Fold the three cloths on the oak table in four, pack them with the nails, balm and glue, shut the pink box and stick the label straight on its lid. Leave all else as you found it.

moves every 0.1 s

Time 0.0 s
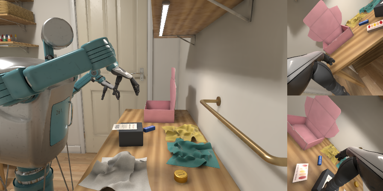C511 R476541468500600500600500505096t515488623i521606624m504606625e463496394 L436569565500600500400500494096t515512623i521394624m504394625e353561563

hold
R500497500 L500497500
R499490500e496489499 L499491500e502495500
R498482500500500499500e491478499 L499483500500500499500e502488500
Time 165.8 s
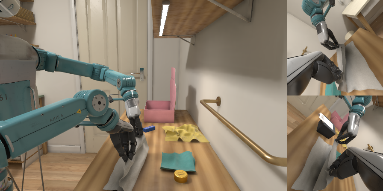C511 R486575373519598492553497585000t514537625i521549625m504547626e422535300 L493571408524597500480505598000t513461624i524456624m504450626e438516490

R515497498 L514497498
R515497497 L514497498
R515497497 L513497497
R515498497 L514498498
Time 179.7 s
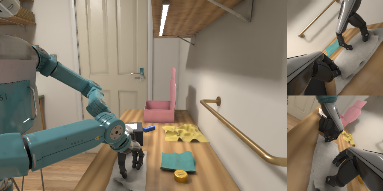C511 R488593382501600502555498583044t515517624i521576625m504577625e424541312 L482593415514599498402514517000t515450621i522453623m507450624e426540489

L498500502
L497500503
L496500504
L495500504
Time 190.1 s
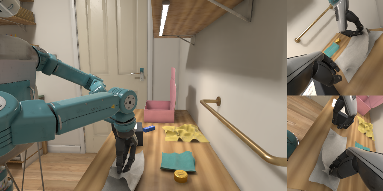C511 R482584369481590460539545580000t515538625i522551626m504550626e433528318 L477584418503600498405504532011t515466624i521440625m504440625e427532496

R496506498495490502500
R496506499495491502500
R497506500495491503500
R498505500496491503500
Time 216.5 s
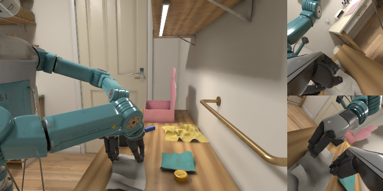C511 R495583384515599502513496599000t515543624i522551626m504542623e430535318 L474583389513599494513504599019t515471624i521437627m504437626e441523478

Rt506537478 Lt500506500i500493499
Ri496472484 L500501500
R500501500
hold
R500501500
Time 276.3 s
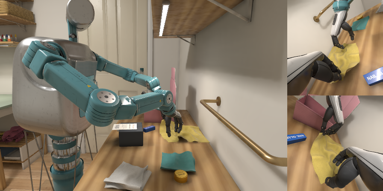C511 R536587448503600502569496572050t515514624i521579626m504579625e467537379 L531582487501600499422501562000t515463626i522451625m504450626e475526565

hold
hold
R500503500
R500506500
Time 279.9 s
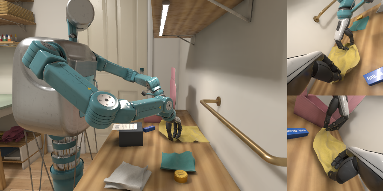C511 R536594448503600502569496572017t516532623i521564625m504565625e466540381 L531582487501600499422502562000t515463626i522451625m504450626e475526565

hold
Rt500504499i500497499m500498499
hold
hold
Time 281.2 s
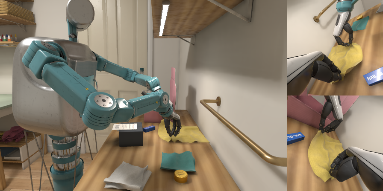C511 R534588447502600502578497563004t516540622i521557624m504559624e465540378 L531582487501600499422502562000t515463626i522451625m504450626e475526565

R494484496499510500500t499497503i500501502m500498502
R495486496499509500500t499498503i500500502
R496489498500507501500t499500502i500498501m500496501
R497491499500505501500t500505500i500495500m500494500
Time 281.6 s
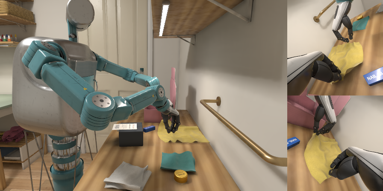C511 R532582446502600501585498553003t515538625i521556626m504556626e464539376 L531582487501600499422502562000t515463626i522451625m504450626e475526565

R498494499500503500500t500506500i500494500m500494500
Rt500503500m500498500
Rt500505499i500497499m500498499
Rt501509496i499494497m500497498
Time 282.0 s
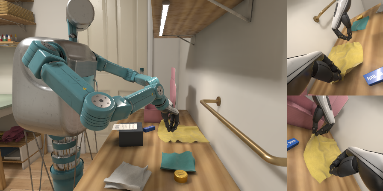C511 R531581445502600501586498551000t515542625i521552626m504552625e464539375 L531582487501600499422502562000t515463626i522451625m504450626e475526565

Rt501509497i499495498
Rt501504499i500497499m500499500
R500500500500501500500t501501500i500500499m500502501
R500500500500502500500t500490501i500509501m500511501
R500501500500503500500t500480500i500515500m500516500
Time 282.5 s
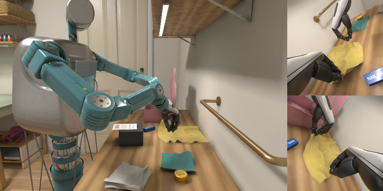C511 R531581445502600501587498549005t515538625i521558626m504558626e464539376 L531582487501600499422502562000t515463626i522451625m504450626e475526565

R500503499500504499500t500479500i500519500m500518500
R499505499500505499500m500513499
R499507500500506499500m500507500
R500508500500505500500i500502500
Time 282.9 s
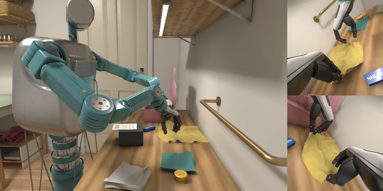C511 R531584445503600501590497543038t515521625i521574625m504573625e463541376 L531582487501600499422502562000t515463626i522451625m504450626e475526565

R500509500m500501500
R500508500500501500500t500499500
R500506500
R500503500
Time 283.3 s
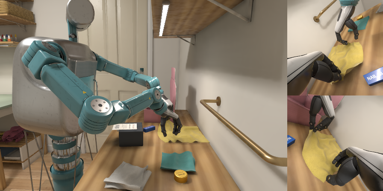C511 R531587445503600501591497541039t515520625i521574625m504574625e462543377 L531582487501600499422502562000t515463626i522451625m504450626e475526565

hold
hold
R500503500
R500506500
R500510500
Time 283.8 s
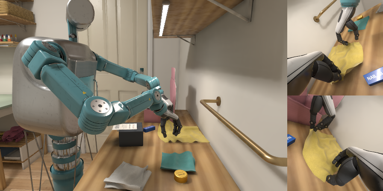C511 R531587445503600501591497541039t515520625i521574625m504574625e462543377 L531582487501600499422502562000t515463626i522451625m504450626e475526565

R500512500
R500512500
R500510500
R500508500
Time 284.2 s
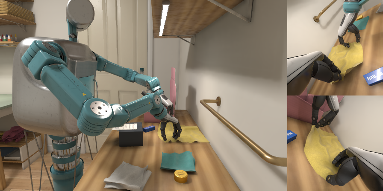C511 R531593445503600501591497541039t515520625i521574625m504574625e461545378 L531582487501600499422502562000t515463626i522451625m504450626e475526565

R500505500
R500503500
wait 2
Rt500506500i500495500m500495500
hold
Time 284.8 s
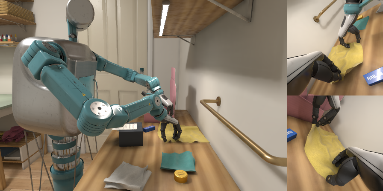C511 R531593445503600501591497541038t515520625i521573625m504573625e461545378 L531582487501600499422502562000t515463626i522451625m504450626e475526565

Ri500495500m500495500
Rt501505500i500495500m500495500
Rt501505500i500495500m500495500
Rt501505500i500494500m500495500
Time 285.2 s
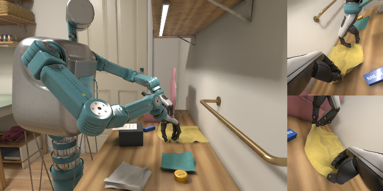C511 R531593445503600501591497541025t515526625i521566626m504566625e461545378 L531582487501600499422502562000t515463626i522451625m504450626e475526565

Rt500506500i500494500m500495500
Rt500506500i500494500m500495500
Rt500506500i500494500m500495500
Rt500506500i500494500m500495500
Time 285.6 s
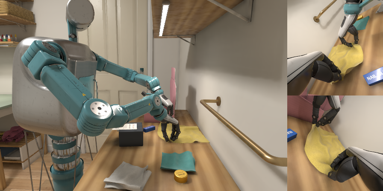C511 R531593445503600501591497541012t515532625i521558626m504559625e461545378 L531582487501600499422502562000t515463626i522451625m504450626e475526565

Rt500506500i500494500m500495500
Rt500506500i500493500m500495500
Rt500506500i500493499m500495500
Rt500507500i500493499m500495500
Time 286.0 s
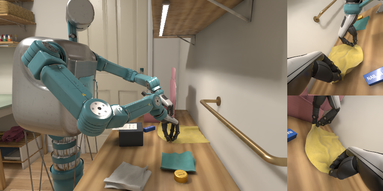C511 R531593445503600501591497541001t515537625i522552626m504554626e461545378 L531582487501600499422502562000t515463626i522451625m504450626e475526565

Rm500494499
Rt501505498i499498499m500496499
Rt501509497i499494498m500497498
Rt501514495i499491497m500496497
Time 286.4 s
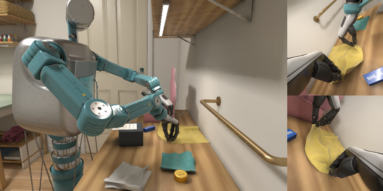C511 R531593445503600501591497541000t515537626i522551626m504551626e461545378 L531582487501600499422502562000t515463626i522451625m504450626e475526565

Rt501515495i499491497
hold
hold
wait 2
R499497499 L500498500
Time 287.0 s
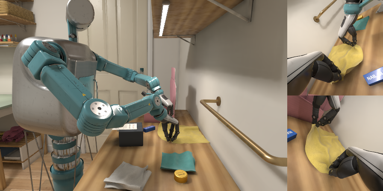C511 R531593445503600501591497541000t515538626i522550625m504551625e461545378 L531582487501600499422502562000t515463626i522451625m504450626e475526565

R498489497 L500495499500499500500
R498479495 L499491498
R498473494500499501500 L499487497500499500500
R498470494 L499485496500498500500
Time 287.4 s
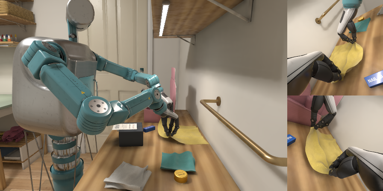C511 R530584443502600501591497542000t515538626i522550625m504551625e462543376 L531577486501600499421502561000t515463626i522451625m504450626e475524565

R497471493 L498484495
R496471491e504485488 L497483495500499500500
R495471491500499501500 L497482495500498500500
R495471490 L497480494500498500500
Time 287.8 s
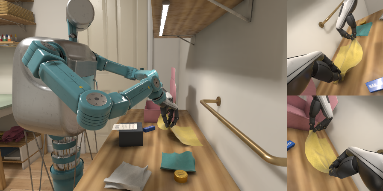C511 R529572440502600501590498543000t515538626i522550625m504551625e463537371 L530570484502600499419502559000t515463626i522451625m504450626e476522565

R494472490 L496479494500498500500
R493473489499499500500 L495477493500498500500
R493473488 L495475492
R492473488 L495474491500498501500
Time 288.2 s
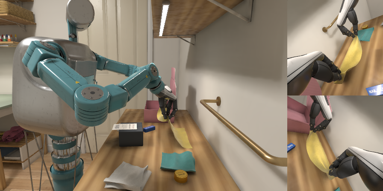C511 R526560435502600500590498544000t515538626i522550625m504551625e463532366 L528560481502600499418502557000t515463626i522451625m504450626e478519563

R493473488500499501500 L496474492
R494472489 L496473493500499500500e507485495
R495472490 L497472494500499500500
R496471492 L497472494
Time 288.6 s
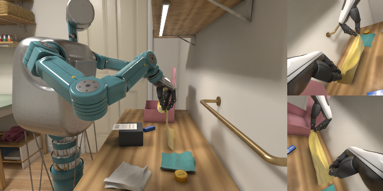C511 R523548430502600501589498545000t515538625i522550625m504551625e463527362 L526548478501600499417502555000t515463626i522451625m504450627e481513561

R497471492 L497472494
R497474493 L498474495
R498477495 L498477496
R499483497 L499482497
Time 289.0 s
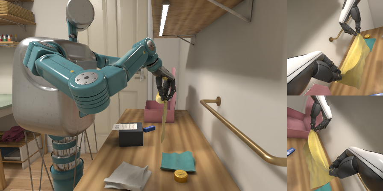C511 R522538428502600501590498545000t515538625i522550625m504551625e465521361 L525538476501600499417501556000t515463626i522451625m504450627e483508559

R499488498 L499487498
R500494499
hold
R500500500
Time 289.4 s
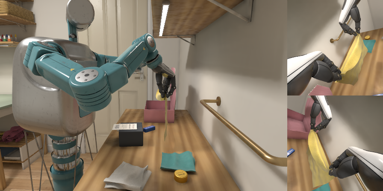C511 R522535427501600501590498545000t515538625i522550625m504551625e465520361 L525535475501600499417502556000t515463626i522451625m504450627e484506558

hold
hold
hold
hold
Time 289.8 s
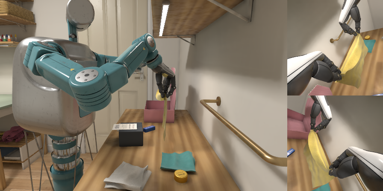C511 R522535427501600501590499545000t515538625i522550625m504551625e465520361 L525536475501600499417501556000t515463626i522451625m504450627e484506558

hold
hold
hold
hold
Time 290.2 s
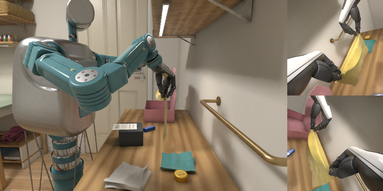C511 R522536427501600501590499545000t515538625i522550625m504551625e465520361 L525536475501600499417501556000t515463626i522451625m504450627e484506558

hold
hold
hold
hold
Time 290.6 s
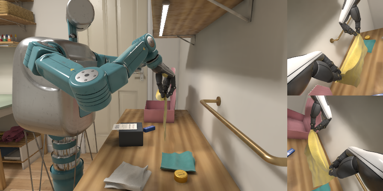C511 R522536427501600501590499545000t515538625i522550625m504551625e465520361 L525536475501600499417501556000t515463626i522451625m504450627e484506558

hold
hold
hold
hold
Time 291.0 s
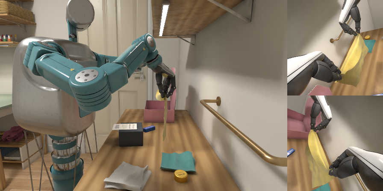C511 R522536427501600501590499545000t515538625i522550625m504551625e465520361 L525536475501600499417501556000t515463626i522451625m504450627e484506558

hold
hold
hold
hold
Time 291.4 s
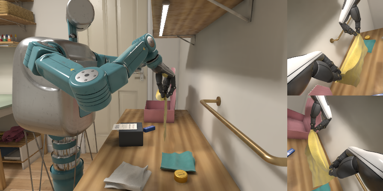C511 R522536427501600501590499545000t515538625i522550625m504551625e465520361 L525536475501600499417501556000t515463626i522451625m504450627e484506558

hold
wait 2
R496501500 L497500501
R492503500 L492500502
R487505500 L487500502
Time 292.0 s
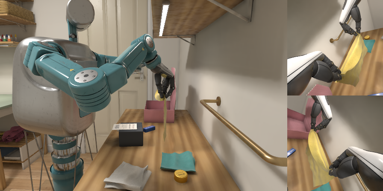C511 R520536427501600501589499545000t515538625i522550625m504551625e464520360 L523536476501600499417501556000t515463626i522451625m504450627e484507559

R484507500 L484501502
R483510499 L483504503
R485512499 L486506503
R492515500 L493509502
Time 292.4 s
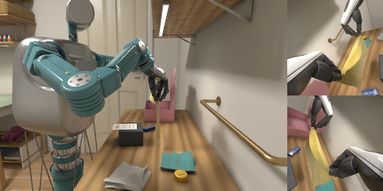C511 R514539427502600501590498545000t515538625i522550625m504551625e461523357 L517537477501600499417502556000t515463626i522451625m504450627e482508561

R500516500 L500512501e498502502
R508515499 L508513501
R514512498 L514511500
R517511498 L516511499
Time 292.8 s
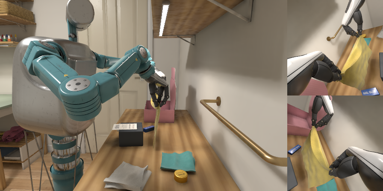C511 R516546427501600501590499545000t515538625i522550626m504551625e460525358 L519542477501600499417501556000t515463626i522451625m504450627e482509561

R518511498 L517511499
R517512499 L517511499
R515513499 L516512500
R515513499 L515514500
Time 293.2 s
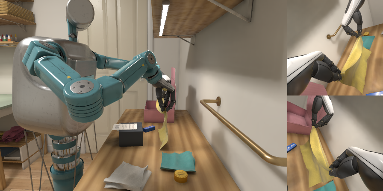C511 R522550427501600501590499545000t515538625i522550626m504551625e461527360 L525546476501600499417501556000t515463626i522451625m504450627e482512559

R515514498 L515514499
R514514498e501502502 L515514499
R514515499 L514515500
R514515499 L514515500
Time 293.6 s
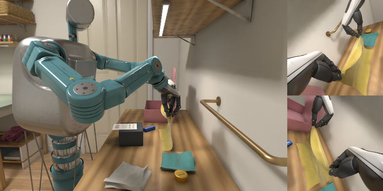C511 R529557426501600501590499545000t515538625i522550626m504551625e462528361 L532553476500600499417501556000t515463626i522451625m504450627e483515557

R514515499 L514514500
R515514498 L515514499
R515514498 L515514499
R515514498 L515514500
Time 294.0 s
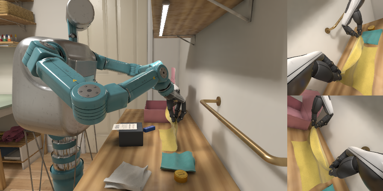C511 R534563426501600501590499545000t515538625i522550626m504551625e463530364 L538559476501600499417501556000t515463626i522451625m504450627e483517555

R514514499 L514514500
R514514499 L515514500
R515514498 L515514500
R515514498 L515514499
